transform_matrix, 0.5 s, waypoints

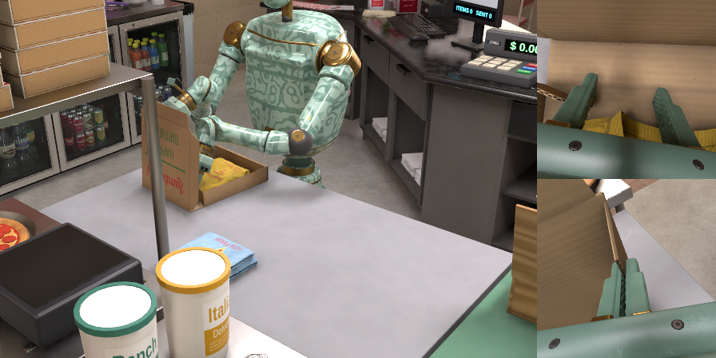R 580 -112 1051, 86 -25 -44, -30 -95 -4, 2. L 578 44 875, 57 7 -82, -16 -97 -20, 59. Base. Camera 1730 1556 1810, -64 -64 -43, -70 71 -1
right matrix: 0.406 -0.295 0.865 0.580 -0.161 -0.955 -0.250 -0.112 0.899 -0.038 -0.436 1.051; gripper: 0.002
left matrix: 0.807 -0.160 0.568 0.578 -0.243 -0.967 0.073 0.044 0.538 -0.198 -0.820 0.875; gripper: 0.059
base: 0.000 0.000 0.000

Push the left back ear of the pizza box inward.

right matrix: 0.245 -0.346 0.906 0.549 -0.203 -0.932 -0.301 -0.107 0.948 -0.110 -0.299 1.037; gripper: 0.000
left matrix: 0.810 -0.163 0.564 0.577 -0.243 -0.967 0.071 0.045 0.534 -0.194 -0.823 0.869; gripper: 0.060
